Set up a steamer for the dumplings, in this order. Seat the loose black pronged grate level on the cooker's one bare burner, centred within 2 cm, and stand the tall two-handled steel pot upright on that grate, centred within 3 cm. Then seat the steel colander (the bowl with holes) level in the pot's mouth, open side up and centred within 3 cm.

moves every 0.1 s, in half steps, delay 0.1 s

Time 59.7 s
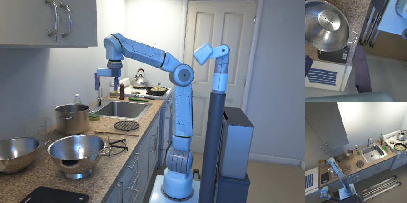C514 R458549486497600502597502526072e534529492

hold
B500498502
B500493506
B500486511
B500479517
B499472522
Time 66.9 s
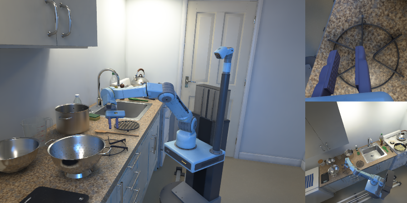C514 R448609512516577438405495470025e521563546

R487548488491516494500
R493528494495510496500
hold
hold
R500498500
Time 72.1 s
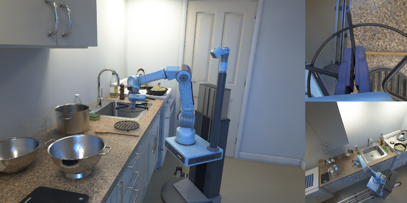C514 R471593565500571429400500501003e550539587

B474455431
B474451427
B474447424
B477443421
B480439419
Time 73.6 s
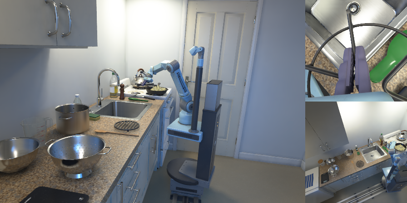C514 R479593768446571454435500576003e546538723

B511467451
B510473458
B509478465
B508484472
B506489481
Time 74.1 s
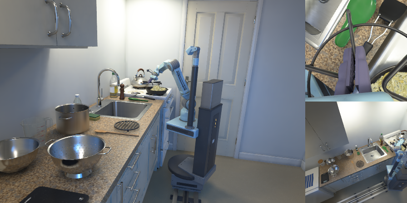C514 R492593807439571465450500587003e550538750

B503493489
hold
hold
hold
hold
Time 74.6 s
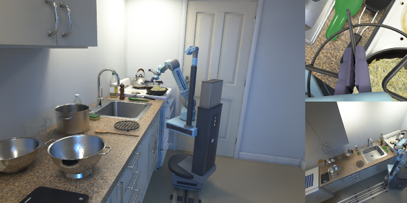C514 R495593815437571467453500589003e551538756

R481500516500502500500
R459500530500506500500
R436500545502508501500
R426496552502508501500
R420498559502510501500
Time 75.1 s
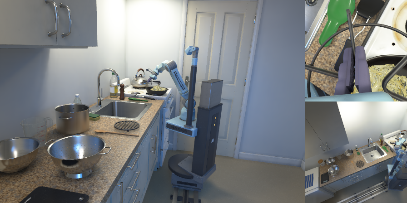C514 R487593821436571470457500590003e543543760

R417500562502512501500e428558543
R417498562502512501500e431564548
R415500562501510502500e440564552
R417498560501510502500
R417500560501512502500
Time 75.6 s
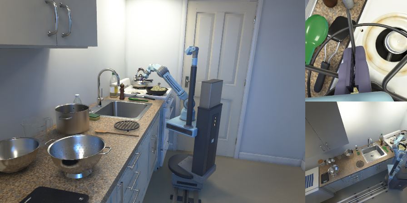C514 R464593838434571476465499594003e525559773

R418510558501512502500
R428528553501512502500
R451558536
R474582520e471548507
R490590508e472540490
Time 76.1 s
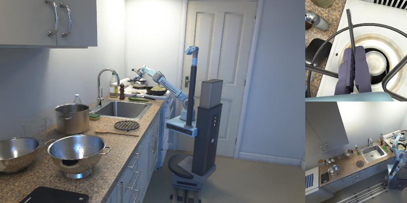C514 R444600852431571483474498597003e515576789

R498588501e476532487
R502566499
R501544498
R502522501
R502506501501500498500
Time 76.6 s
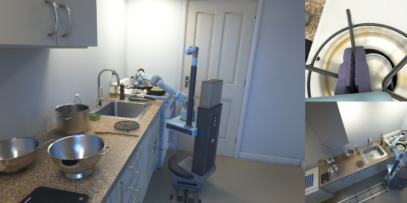C514 R443620853431570483474498597003e510584787

hold
R500498500
R500500500
R497512503
R495526505502502499500
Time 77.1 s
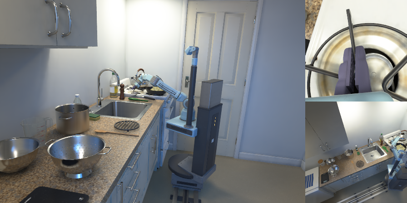C514 R443622853431571483474498597003e510584787

R495526503
R498518499
R500516500
R500514500
R500506500
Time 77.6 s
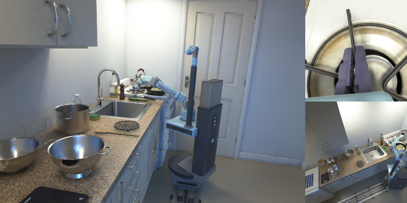C514 R442628854431571484475497597003e508587787

R502500501
hold
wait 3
R500500500500500500510
hold
hold
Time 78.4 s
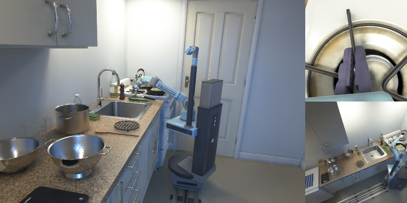C514 R442629854431571484475497597004e508588787

hold
R500488500500500500504
R499466504
R498440506e511484511
R500418506e517478515
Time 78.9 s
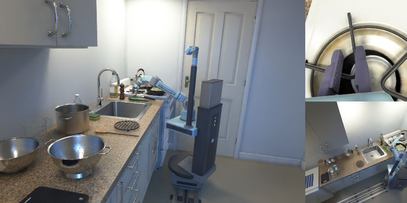C514 R442625854431571484475497597020e509586787

R502402501498500499507e523470515
R505396495e525464515
R521404485e526456497
R543416470500502500500
R564436455
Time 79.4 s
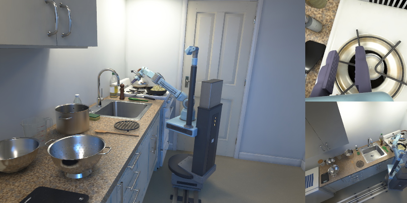C514 R444600854431571484475498597027e515577790

R576452448499500498500
R581462445499500498503
R584464444e545434427
R584464442499500498504
R584464442
